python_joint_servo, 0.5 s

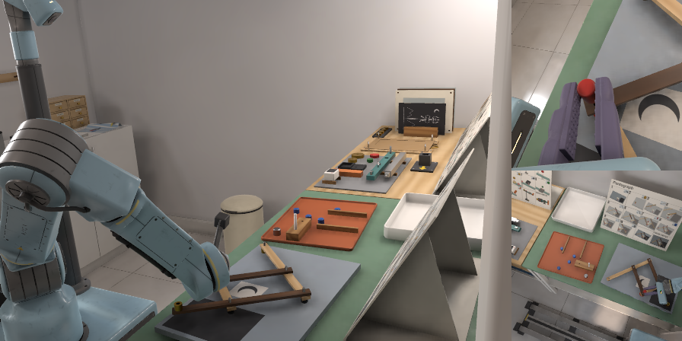R joints 33 45 54 132 37 48 26, 363 218 79, -36 84 -40, 92 39 -1, 14. Torso joints 417. Base. Camera 883 -579 559, -44 85 -28, 89 44 -7
arm.servo_j([0.574, 0.789, 0.946, 2.296, 0.640, 0.845, 0.453])
arm.gripper.move(0.014)
torso.move(0.417)
base.move(0.000, 0.000, 0.000)

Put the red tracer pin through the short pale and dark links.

arm.servo_j([0.555, 0.829, 0.924, 2.295, 0.648, 0.811, 0.433])
arm.gripper.move(0.009)
